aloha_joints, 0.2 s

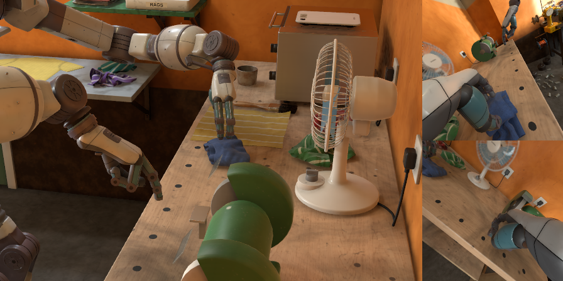R joints 118 71 -113 136 -140 66 -108, 568 -262 952, 0 -9 -100, 100 9 0, 0, tips 45 96 117, 40 136 149, 7 50 80. L joints 64 50 -40 99 91 -65 -41, 708 200 927, 6 -16 -98, -33 93 -17, 51, tips 21 -22 153, 30 -94 155, 6 -94 154. Torso joints 478. Base. Camera 971 -1350 1614, -17 89 -42, 98 19 1
[1.112, 0.865, -0.694, 1.731, 1.593, -1.133, -0.722, 0.43, 0.021, -0.022, 0.153, 0.030, -0.094, 0.155, 0.006, -0.094, 0.154, 2.064, 1.233, -1.965, 2.375, -2.436, 1.153, -1.883, 0.00, 0.045, 0.096, 0.117, 0.040, 0.136, 0.149, 0.007, 0.050, 0.080, 0.478, 0.000, 0.000, 0.000]

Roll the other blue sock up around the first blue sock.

[1.131, 0.859, -0.709, 1.736, 1.566, -1.148, -0.697, 0.47, 0.021, -0.020, 0.153, 0.030, -0.096, 0.155, 0.006, -0.097, 0.154, 2.064, 1.234, -1.965, 2.376, -2.436, 1.153, -1.883, 0.00, 0.044, 0.096, 0.118, 0.040, 0.136, 0.149, 0.007, 0.050, 0.081, 0.478, 0.000, 0.000, 0.000]
